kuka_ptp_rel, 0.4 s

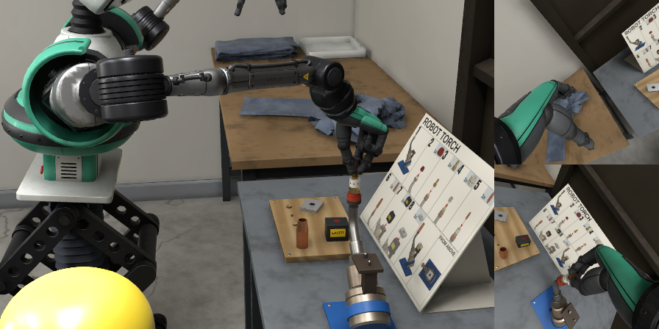R joints 137 65 -131 102 104 -48 2, 537 -274 287, -1 -1 -100, 88 48 -2, 0, tips 14 38 124, 24 54 126, 6 51 125, -10 41 57, -22 41 51. L joints 66 74 -12 107 79 -105 20, 433 401 463, 0 0 -100, -100 0 0, 96, tips 15 12 123, 21 -106 124, 4 -106 125, -13 -107 122, -28 -104 102. Torso joints 268. Base. Camera 243 -1446 777, 7 92 -38, 100 -9 -2

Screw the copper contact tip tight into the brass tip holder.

R: PTP_REL {A1 -9.42, A2 -3.18, A3 12.83, A4 7.36, A5 -29.95, A6 -21.90, A7 59.53}
R: GRIP(0.1)
R: SET_index({index_x -0.2, index_y 1.1, index_z 0.2})
R: SET_middle({middle_x -0.9, middle_y -1.3, middle_z -1.2})
R: SET_ring({ring_x 0.3, ring_y 1.9, ring_z -1.0})
L: PTP_REL {A1 -0.16, A2 0.17, A3 0.17, A4 -0.02, A5 0.15, A6 0.08, A7 -0.07}
